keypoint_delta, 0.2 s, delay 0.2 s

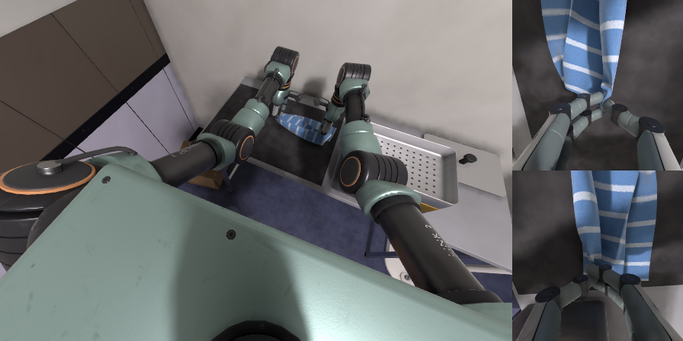R 279 556 465, -1 100 -2, 47 3 88, 0, tips 0 -7 141, 12 -8 142, -12 -2 143. L 97 555 560, 3 100 7, -47 8 -88, 0, tips 0 15 144, 12 0 146, -12 3 145. Base. Camera 1426, 0 89 45, 100 0 0

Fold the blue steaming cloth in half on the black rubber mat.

R511457507510502520509498521t500516491i500489493m500486492 L511458511502499504506497513t500476488i500519489m500517490 B500500500
